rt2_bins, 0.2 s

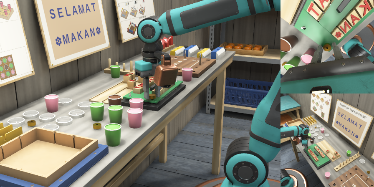R 391 23 51, 0 0 -100, -63 -78 0, 33. Camera -34 1165 455, 36 -88 -31, -93 -38 -1

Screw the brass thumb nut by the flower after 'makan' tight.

0 128 128 128 128 128 187 219
